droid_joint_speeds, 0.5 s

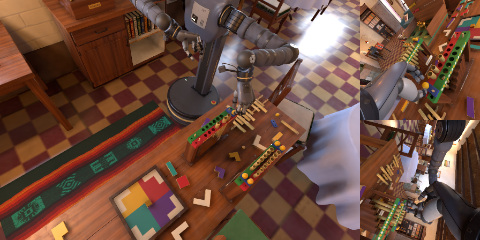R joints 99 5 -88 85 -31 37 53, 427 262 1123, 31 84 -44, -93 35 2, 14, tips 15 27 124, 15 67 125, 6 43 74, -10 40 66, -21 39 60. L joints 124 89 -110 108 58 -92 70, 456 558 1038, 0 2 -100, -56 -83 -2, 25, tips 15 -26 125, 24 -66 125, 6 -67 125, -10 -40 64, -21 -39 58. Torso joints 650. Base. Camera 1035 707 1730, -42 -34 -84, -72 69 8

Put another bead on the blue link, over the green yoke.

[0.00, 0.00, 0.00, 0.00, 0.00, 0.00, 0.00, 0.86, 0.000, 0.000, 0.000, 0.000, 0.000, 0.000, 0.000, 0.000, 0.000, 0.000, 0.000, 0.000, 0.000, 0.000, 0.000, 0.02, 0.05, 0.04, -0.03, 0.02, 0.03, -0.16, 0.66, 0.000, 0.005, 0.000, 0.000, -0.011, 0.000, 0.000, -0.008, 0.000, 0.000, 0.000, 0.002, -0.001, 0.000, 0.003, 0.000, 0.000, 0.000, 0.000]
